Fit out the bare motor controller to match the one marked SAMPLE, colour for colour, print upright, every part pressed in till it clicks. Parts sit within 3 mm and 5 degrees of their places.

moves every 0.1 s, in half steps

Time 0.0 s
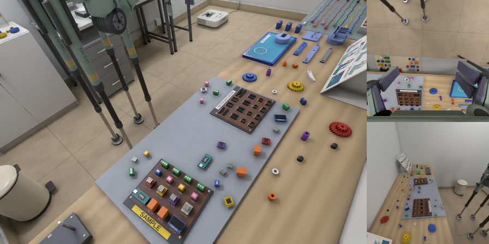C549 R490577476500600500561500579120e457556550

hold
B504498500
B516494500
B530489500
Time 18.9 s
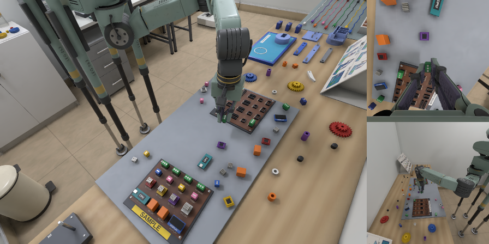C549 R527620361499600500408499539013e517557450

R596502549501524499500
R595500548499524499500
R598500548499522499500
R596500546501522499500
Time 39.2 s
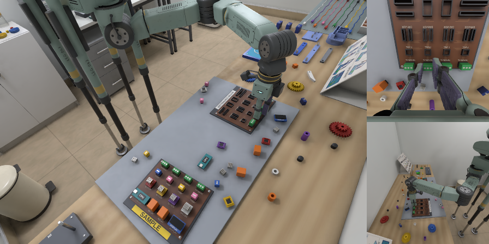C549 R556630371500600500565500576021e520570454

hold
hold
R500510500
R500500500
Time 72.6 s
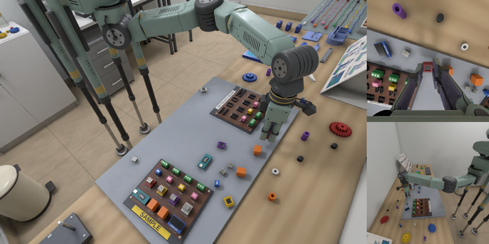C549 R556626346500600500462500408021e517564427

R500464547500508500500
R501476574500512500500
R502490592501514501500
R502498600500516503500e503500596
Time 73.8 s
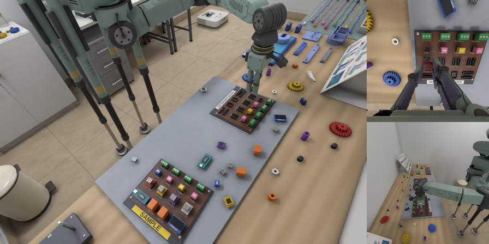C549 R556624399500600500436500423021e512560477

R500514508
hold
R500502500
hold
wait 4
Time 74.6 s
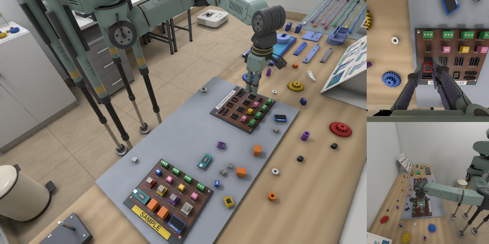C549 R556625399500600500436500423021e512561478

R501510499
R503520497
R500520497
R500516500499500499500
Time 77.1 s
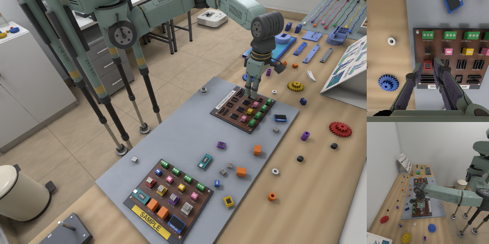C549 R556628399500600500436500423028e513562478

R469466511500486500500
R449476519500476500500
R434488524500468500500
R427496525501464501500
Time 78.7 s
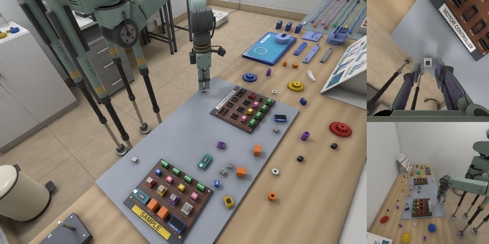C549 R509627416500600501509501400034e493550502

R500500500
hold
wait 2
R500510500
R501520501499498499500
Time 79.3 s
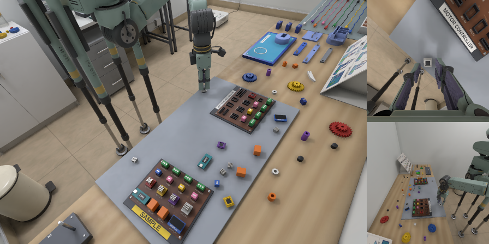C549 R509628416500600501509501400034e493550502

R501524501
R500522500
R499518499
R500512500
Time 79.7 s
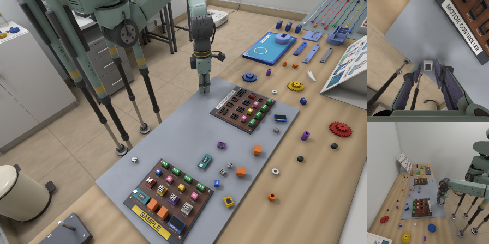C549 R509633416500600500510500400034e494552502

R500506500
hold
hold
R500500500500500500477
hold
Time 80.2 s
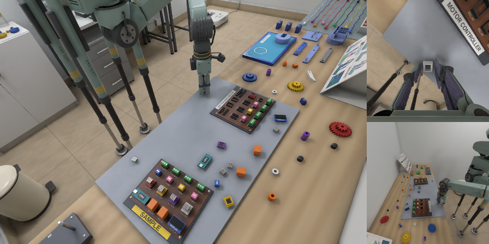C549 R509634416500600500510500400034e494553502

hold
hold
hold
hold
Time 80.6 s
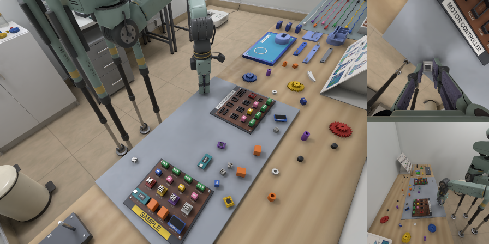C549 R509634416500600500510500400022e494553502

hold
hold
hold
hold
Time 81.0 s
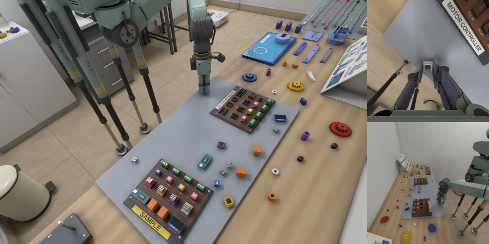C549 R509634416500600500510500400021e494553502

R501490499
R503478497500502500500
R509464486500508500500
R518456472501516501500
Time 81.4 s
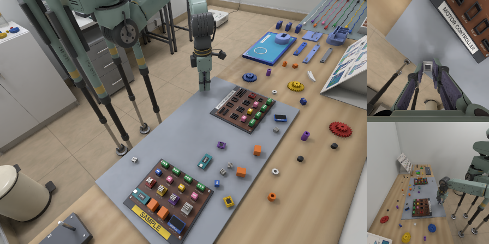C549 R510629414501600500507500400021e494551502

R527458455501524501500
R534464443500530500500
R538478436500534500500
R540492434500536500500
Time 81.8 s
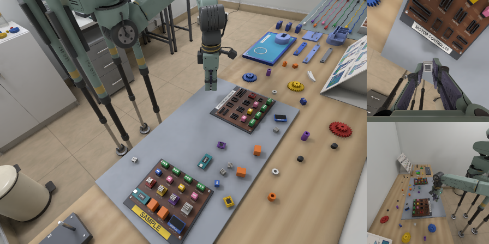C549 R517621403499600501485500401021e502550491

R540500434499536499500
R540500434499536499500
R540500437499534499500
R540500437499534499500
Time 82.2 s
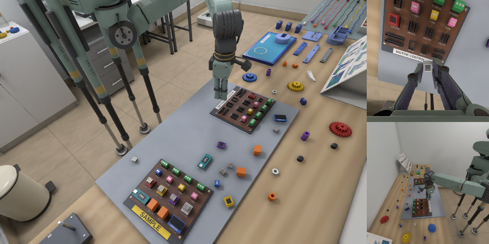C549 R525621390499600500462500407021e510553476

R538502439499534499500
R537504440499534499500
R529510453499526499500
R518514469499516499500
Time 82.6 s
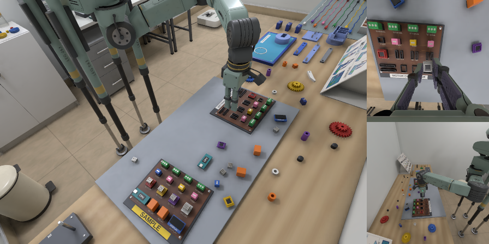C549 R534622376499600500439500421021e515557464

R509516486499508499500
R504514496
hold
hold
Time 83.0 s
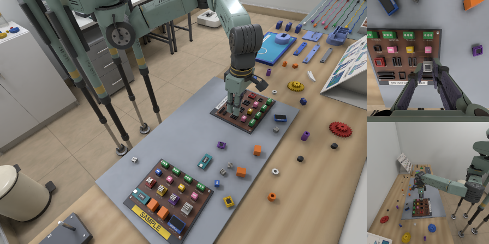C549 R535625374500600500436500423021e516558462

hold
hold
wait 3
R499510499500502500500
R499520499
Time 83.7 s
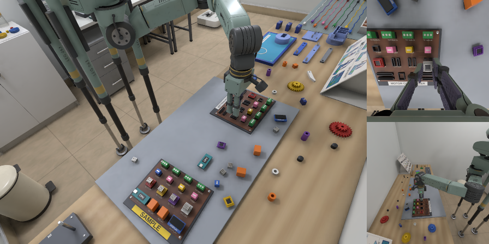C549 R535626374500600500435500424021e516559462

R500522500
R500516500
R499514501
R500514500
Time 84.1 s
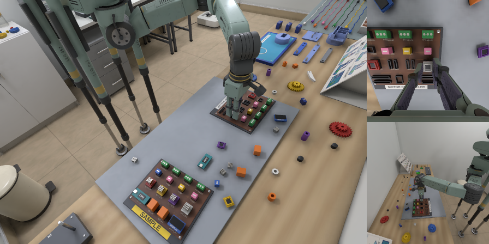C549 R535630374500600500435500424021e517560462

R500516500
R500518500
R500524500
R500526500
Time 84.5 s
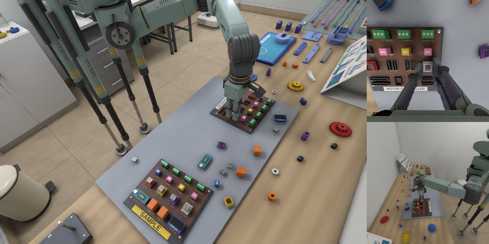C549 R535631374500600499435500424021e517561462

R500522500
R500520500
R500512500
R500502500
R500500500
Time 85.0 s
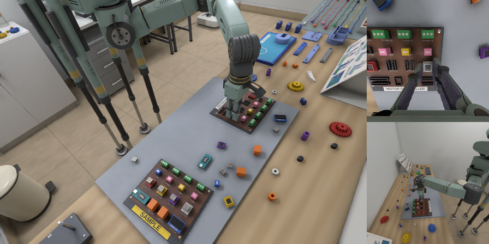C549 R535631374500600500435500424021e517561462

hold
hold
R500500500500500500510
R500500500500500500506
hold
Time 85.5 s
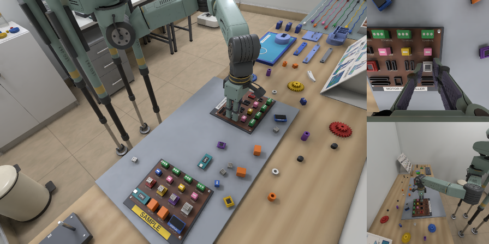C549 R535631374500600500435500424023e517561462

hold
R500494500
R500484500e500500500
R495472491500498500507
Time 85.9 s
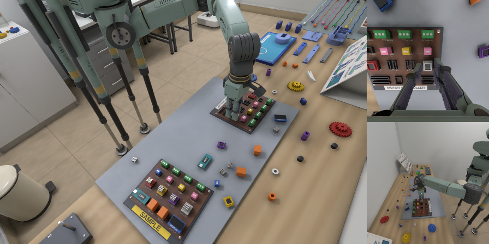C549 R535630374500600500435500424027e517561462

R489462477500494500500
R477466453501486501500
R464478427501478501500
R455492413500474500500
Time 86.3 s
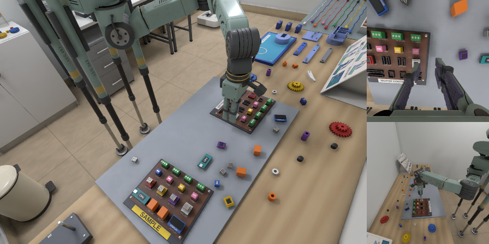C549 R531623366500600500441500419034e517558453

R450498404500472500500
R455506413500474500500
R465516431499480499500
R480520458499488499500
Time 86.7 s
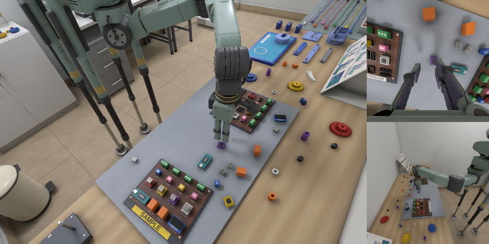C549 R521624346500600500460500408034e517557435

R491520481
R497514494
hold
hold
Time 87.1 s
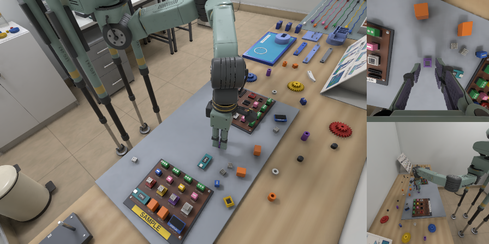C549 R520627343500600500462500408034e517559433

hold
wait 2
R501510501
R501520501
R500524500
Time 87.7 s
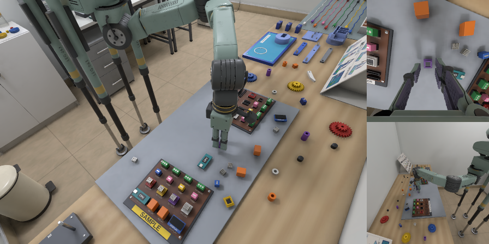C549 R520629343500600500461500408034e517560433

R500522500
R500518500
R500512500
R500506500
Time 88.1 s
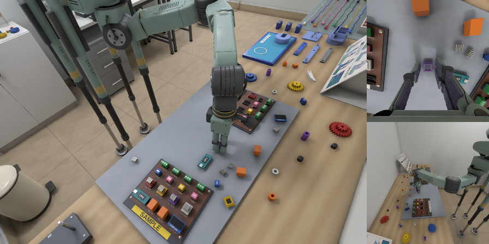C549 R520633343500600500461500408034e518561433

hold
R500502500500500500477
hold
hold
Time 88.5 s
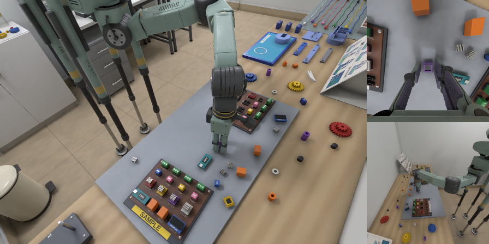C549 R520634343500600500461500408032e518562432

hold
hold
hold
hold
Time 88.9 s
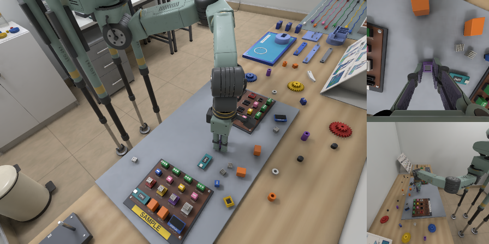C549 R520634343500600500461500408021e518562432

hold
hold
hold
R500488503
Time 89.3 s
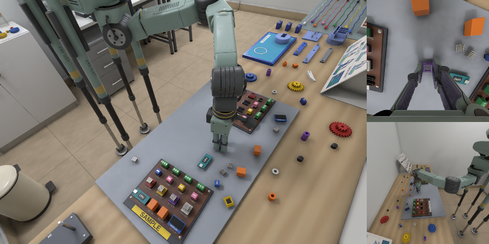C549 R520634343500600500461500408021e518562432

R503476506
R512464522500504500500
R524456540500510500500
R538456563500514500500
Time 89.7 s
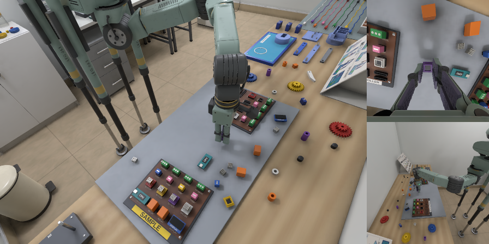C549 R522628346500600500459500409021e517558438

R546464580501518501500
R550480588501520501500
R552492589500520500500
R552500589500520500500
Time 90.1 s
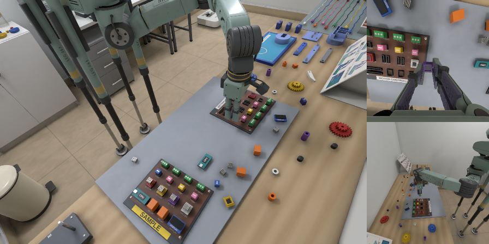C549 R532621364500600500447500415021e517556456

R547504582501518501500
R538510566503514500500
R527516546501510499500
R514516523e500516517
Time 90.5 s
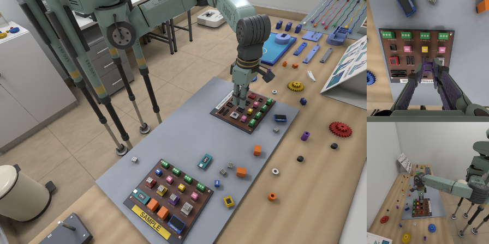C549 R541623381500600500437500422021e515558468

R504514507500502500500
hold
hold
hold
hold
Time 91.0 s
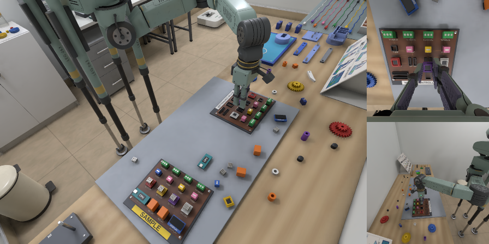C549 R542625383500600500435500424021e515560468

hold
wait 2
R500510497
R502520496
R501522499
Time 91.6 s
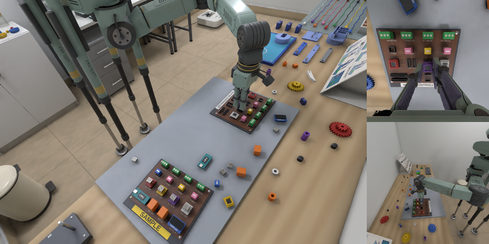C549 R542627382500600500436500424021e515561468

R500516500
R500514500
R500514500
R500516500
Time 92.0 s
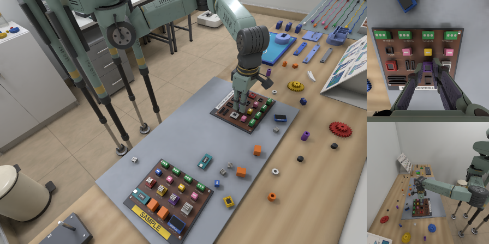C549 R542630382500600500436500423021e516562468

R499518499
R500522500
R500526500
hold
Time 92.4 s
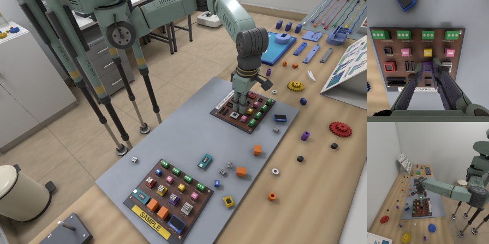C549 R542632382500600500436500424021e516563468

hold
R500510500
R499502499
R499500499
